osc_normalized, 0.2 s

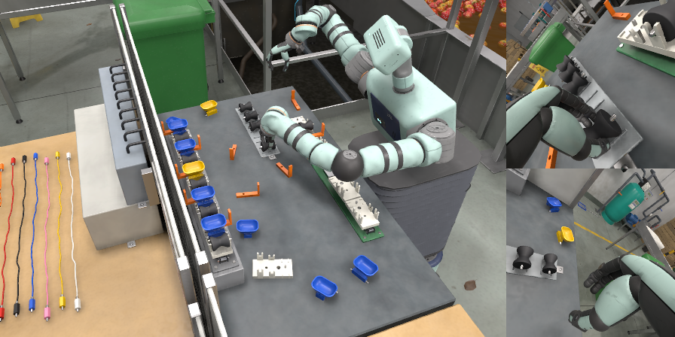R 412 -360 1031, 0 1 -100, 80 -60 0, 36, tips 13 15 104, 18 63 105, 3 64 105. L 541 -118 879, 0 0 -100, -2 100 0, 25, tips 13 -20 104, 18 -56 106, 4 -59 105. Base. Camera 967 1043 1904, -22 -70 -68, -95 32 -2

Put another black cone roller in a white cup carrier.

[-0.041, 0.026, -0.065, 0.006, -0.004, -0.380, 0.34, 0.000, 0.033, -0.006, 0.000, -0.008, -0.006, 0.000, 0.009, -0.006, 0.000, 0.000, 0.000, 0.000, 0.000, 0.000, 0.77, 0.000, 0.023, 0.001, 0.000, -0.014, -0.005, 0.000, 0.013, 0.000, 0.000, 0.000, 0.000]
